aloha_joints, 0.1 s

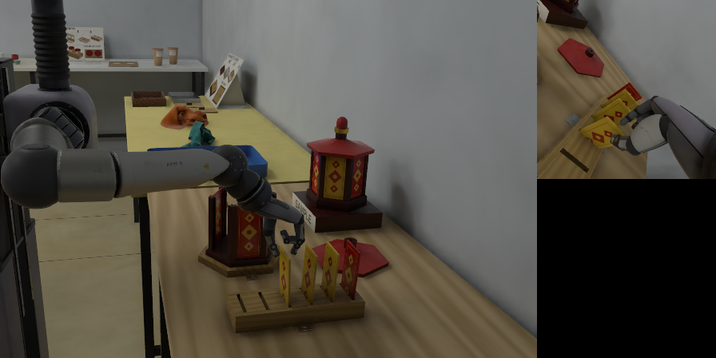R joints 131 83 47 112 -107 -49 31, 504 -308 136, 8 0 -100, 99 8 8, 10, tips 12 23 104, 13 55 105, 5 37 62, -8 34 55. Torso joints 732. Base. Camera 343 -1185 564, 13 94 -31, 99 -13 4
[2.285, 1.456, 0.815, 1.963, -1.872, -0.851, 0.539, 0.13, 0.012, 0.023, 0.104, 0.013, 0.055, 0.105, 0.005, 0.037, 0.062, -0.008, 0.034, 0.055, 0.732, 0.000, 0.000, 0.000]

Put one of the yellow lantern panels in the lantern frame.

[2.271, 1.456, 0.803, 1.963, -1.890, -0.828, 0.550, 0.04, 0.012, 0.028, 0.104, 0.013, 0.051, 0.105, 0.005, 0.037, 0.062, -0.008, 0.034, 0.055, 0.732, 0.000, 0.000, 0.000]
